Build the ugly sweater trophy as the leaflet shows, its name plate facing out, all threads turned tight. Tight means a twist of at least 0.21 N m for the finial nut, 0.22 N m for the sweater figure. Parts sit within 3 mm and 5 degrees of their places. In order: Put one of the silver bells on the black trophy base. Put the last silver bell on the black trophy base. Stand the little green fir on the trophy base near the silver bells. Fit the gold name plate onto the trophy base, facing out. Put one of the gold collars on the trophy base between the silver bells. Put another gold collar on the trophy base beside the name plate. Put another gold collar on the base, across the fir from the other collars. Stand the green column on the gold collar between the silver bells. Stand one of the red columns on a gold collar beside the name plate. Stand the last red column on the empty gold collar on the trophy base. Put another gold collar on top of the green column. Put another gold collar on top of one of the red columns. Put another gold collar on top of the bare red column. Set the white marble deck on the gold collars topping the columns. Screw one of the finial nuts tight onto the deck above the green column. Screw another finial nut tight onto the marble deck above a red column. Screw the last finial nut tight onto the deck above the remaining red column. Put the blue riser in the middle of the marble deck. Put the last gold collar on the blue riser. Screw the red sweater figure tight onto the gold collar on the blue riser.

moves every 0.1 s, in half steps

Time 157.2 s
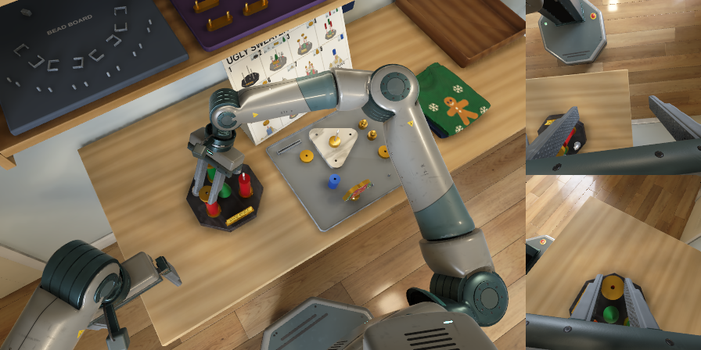C565 R462724341472589463421501562038e566660371 L443688273500600500416500445128e412636195

R503512500
hold
hold
hold
R503502500
R504500501
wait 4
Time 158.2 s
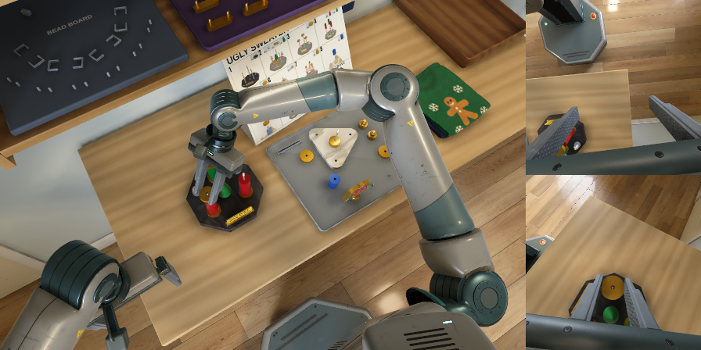C565 R462725341472588463421501561038e566660371 L443688273500600500416500445128e412636195

R504502501
R503504500
hold
hold
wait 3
R504498501
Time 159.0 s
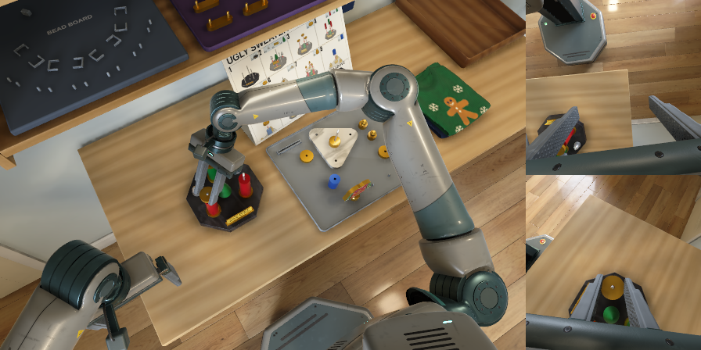C565 R462726341472589463421501562038e566661371 L443688273500600500416500445128e412636195

R507498500
hold
hold
R503510500
R503522500
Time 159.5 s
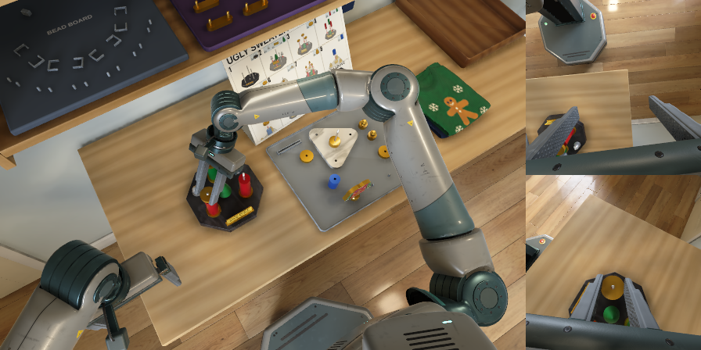C565 R462727341472589463421501562038e566661372 L443688273500600500416500445128e412636195

R503530500
R503526500
hold
R504506498
hold
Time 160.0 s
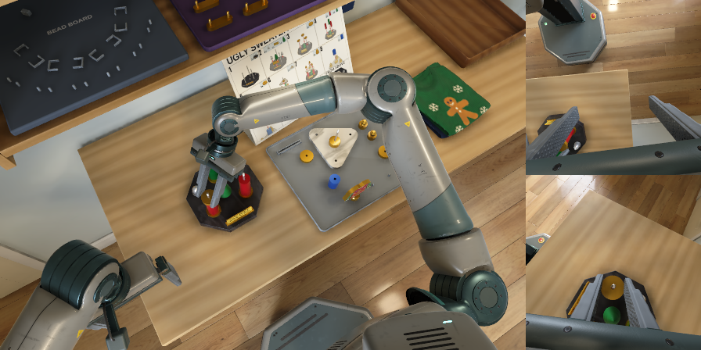C565 R462731341472589463421501562038e566663372 L443688273500600500416500445128e412636195

hold
R503500500500500500514
hold
hold
hold
R504494501
